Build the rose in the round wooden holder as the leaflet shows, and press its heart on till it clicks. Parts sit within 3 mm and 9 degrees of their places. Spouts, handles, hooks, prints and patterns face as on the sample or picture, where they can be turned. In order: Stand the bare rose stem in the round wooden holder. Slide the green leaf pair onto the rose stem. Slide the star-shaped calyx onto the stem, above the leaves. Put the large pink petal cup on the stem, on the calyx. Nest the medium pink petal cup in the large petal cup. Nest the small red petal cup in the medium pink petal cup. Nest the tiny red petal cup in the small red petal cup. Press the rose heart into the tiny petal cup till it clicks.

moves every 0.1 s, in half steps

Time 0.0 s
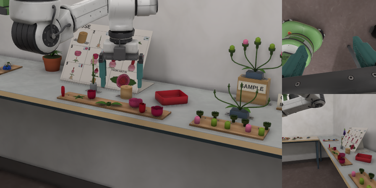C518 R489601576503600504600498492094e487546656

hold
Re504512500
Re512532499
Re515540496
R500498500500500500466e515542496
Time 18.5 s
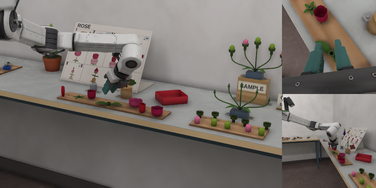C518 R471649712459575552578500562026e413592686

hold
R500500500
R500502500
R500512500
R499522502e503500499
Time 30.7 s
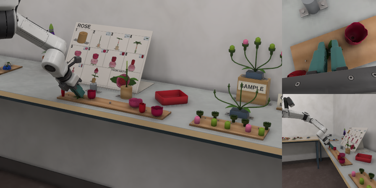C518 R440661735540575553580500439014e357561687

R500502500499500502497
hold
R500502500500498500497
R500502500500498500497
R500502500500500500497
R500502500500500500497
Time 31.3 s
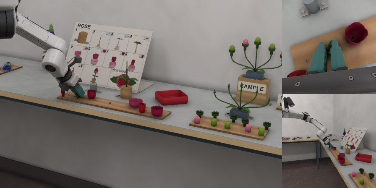C518 R440661735540575553580500440014e358561687

R500502500500500500497
R500496500500500500497
R500484500500500500497
R502464501500500500497
R504442502500498500497
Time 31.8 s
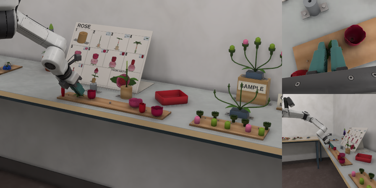C518 R440658735540575553580500440014e357558687

R518430504500498500497
R535426509500496500497e531438505
R553426513500494500497e544446509
R565428516499492502497e552454510
R571432518500492500497e563458510
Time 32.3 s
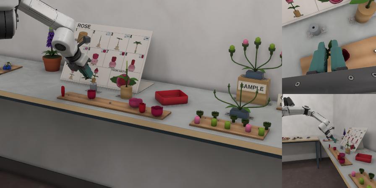C518 R451638738537575555582500443014e366543688

R573434519500492500497e562462508
R573432519500492500497e561466505
R573432519500492500497e562470503
R571442518500492500497e560478502
R570456514500494500500e557490504
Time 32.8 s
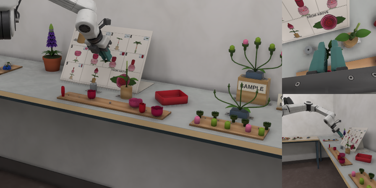C518 R469622743533575557586500449014e383534690

R560472509500496500497e549500504
R541488505500500500497e534502502
R523496503501500498497e519504502
R508498501503500499497
R503500499500500500497
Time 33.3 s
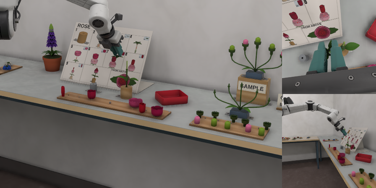C518 R481617745532575558587500451014e391534690

R500500500500500500497
R500500500500500500497
R506500501500500500497
R520500500500500500497
R535500500500500500497
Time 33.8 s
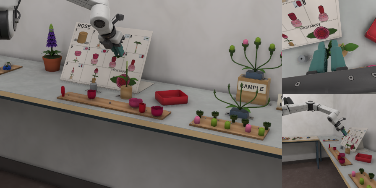C518 R483617745532575558587500451014e393535690

R546502500
R541508501
R526514501
R511518500
R502516501
